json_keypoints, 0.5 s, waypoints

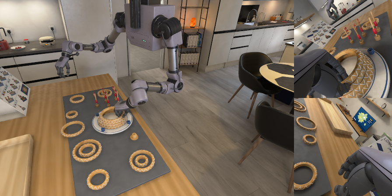R 471 -401 1035, 0 0 -100, 91 42 0, 23, tips 15 28 124, 22 66 125, 5 66 125, -11 40 66, -27 38 59. L 358 165 932, 6 -15 -99, -41 90 -16, 8, tips 16 -37 124, 22 -60 125, 5 -60 125, -12 -43 56, -28 -40 51. Base. Camera 808 902 1583, -57 -64 -53, -75 66 1
{"right": {"points": [470.4, -400.7, 1155.4, 451.3, -409.9, 1035.3, 490.3, -391.6, 1035.5], "thumb": [15.3, 27.7, 124.3], "index": [22.1, 65.8, 125.2], "middle": [5.0, 65.7, 124.9], "ring": [-11.3, 40.4, 65.8], "little": [-27.1, 37.6, 59.4]}, "left": {"points": [350.8, 183.7, 1049.9, 352.0, 177.9, 929.3, 363.3, 152.9, 933.8], "thumb": [15.5, -37.0, 123.7], "index": [21.6, -59.7, 125.4], "middle": [5.0, -59.9, 125.1], "ring": [-11.8, -43.1, 56.1], "little": [-27.7, -39.8, 50.6]}, "base": [0.0, 0.0, 0.000]}

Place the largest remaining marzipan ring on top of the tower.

{"right": {"points": [470.6, -399.8, 1155.1, 451.1, -409.2, 1035.0, 491.0, -390.5, 1035.2], "thumb": [15.4, 27.1, 124.2], "index": [22.5, 65.8, 125.2], "middle": [5.0, 66.6, 125.3], "ring": [-11.4, 40.4, 65.9], "little": [-27.3, 37.7, 59.2]}, "left": {"points": [350.6, 183.7, 1049.6, 349.0, 184.2, 927.8, 366.1, 146.4, 934.7], "thumb": [15.5, -28.9, 123.7], "index": [21.7, -65.0, 125.4], "middle": [5.0, -64.8, 125.3], "ring": [-11.8, -42.0, 61.5], "little": [-26.6, -37.6, 55.9]}, "base": [0.3, -0.1, 0.000]}
